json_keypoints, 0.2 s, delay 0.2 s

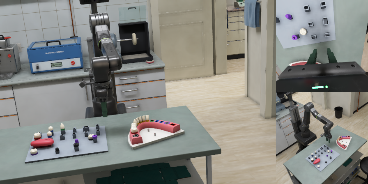R 583 8 979, 0 0 -100, -100 6 0, 35. Base. Camera 2191 44 1567, -95 7 -30, 10 99 -8
{"arm": {"points": [583.0, 8.1, 1099.2, 610.2, 6.6, 979.2, 555.5, 9.7, 979.2]}, "base": [0.0, 0.0, 0.000]}

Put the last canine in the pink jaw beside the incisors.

{"arm": {"points": [571.4, -88.2, 1098.9, 598.7, -89.0, 978.9, 543.9, -88.0, 979.0]}, "base": [0.2, 0.0, 0.000]}
